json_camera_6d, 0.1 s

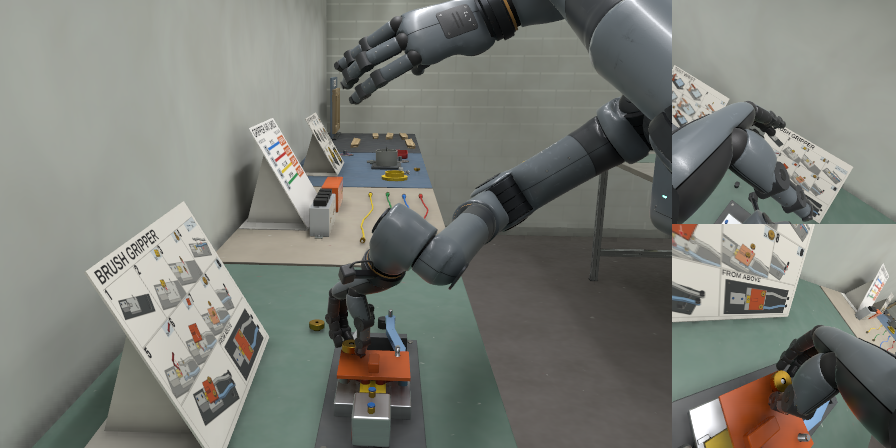R 24 185 1036, 1 97 24, -52 -19 83, 31, tips 16 23 123, 26 71 125, 6 71 124, -13 40 65. L 61 -194 827, -48 37 79, 80 -18 57, 96, tips 17 13 122, 29 -106 123, 6 -107 125, -18 -107 121. Base. Camera 505, 0 -97 -23
{"right": {"position": [0.024, 0.185, 1.036], "rotation": [-0.852, 0.134, -0.506, -0.524, -0.194, 0.830], "gripper": 0.031, "thumb": [0.016, 0.023, 0.123], "index": [0.026, 0.071, 0.125], "middle": [0.006, 0.071, 0.124], "ring": [-0.013, 0.040, 0.065]}, "left": {"position": [0.061, -0.194, 0.827], "rotation": [-0.360, -0.909, 0.210, 0.798, -0.183, 0.575], "gripper": 0.096, "thumb": [0.017, 0.013, 0.122], "index": [0.029, -0.106, 0.123], "middle": [0.006, -0.107, 0.125], "ring": [-0.018, -0.107, 0.121]}, "base": [0.000, 0.000, 0.000]}

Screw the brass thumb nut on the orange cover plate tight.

{"right": {"position": [0.024, 0.185, 1.037], "rotation": [-0.707, 0.178, -0.685, -0.707, -0.161, 0.688], "gripper": 0.031, "thumb": [0.016, 0.023, 0.123], "index": [0.025, 0.071, 0.125], "middle": [0.006, 0.071, 0.124], "ring": [-0.013, 0.040, 0.067]}, "left": {"position": [0.062, -0.194, 0.828], "rotation": [-0.360, -0.909, 0.210, 0.798, -0.183, 0.575], "gripper": 0.096, "thumb": [0.017, 0.013, 0.122], "index": [0.029, -0.106, 0.124], "middle": [0.006, -0.107, 0.125], "ring": [-0.018, -0.107, 0.121]}, "base": [0.000, 0.000, 0.000]}
